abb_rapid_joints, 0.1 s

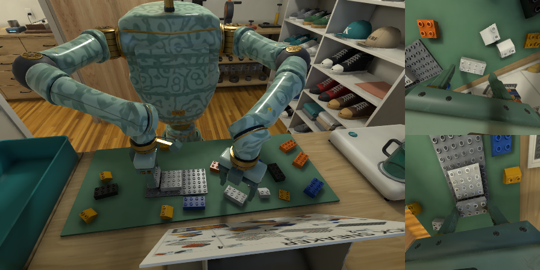R joints 102 22 -105 91 -114 90 -46, 508 -83 901, 0 0 -100, 100 -5 0, 62. L joints 102 24 -106 72 124 -91 32, 586 158 899, 0 0 -100, 67 74 -1, 77. Torso joints 292. Base. Camera 880 21 1366, -75 9 -65, 12 99 0
T_ROB_R: MoveAbsJ [102.2,22.1,-105.3,91.0,-114.0,90.2,-45.8], vmax, fine, tool0;
T_ROB_R: g_MoveTo 62.3;
T_ROB_L: MoveAbsJ [101.5,24.1,-106.5,72.1,124.1,-90.6,31.7], vmax, fine, tool0;
T_ROB_L: g_MoveTo 77.3;
Set_torso [291.9];
Set_base [0.0,0.0,0.0];

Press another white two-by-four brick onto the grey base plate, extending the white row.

T_ROB_R: MoveAbsJ [101.0,22.0,-105.4,90.7,-114.6,89.0,-45.2], vmax, fine, tool0;
T_ROB_R: g_MoveTo 52.3;
T_ROB_L: MoveAbsJ [100.3,24.1,-106.5,72.0,122.7,-89.4,31.3], vmax, fine, tool0;
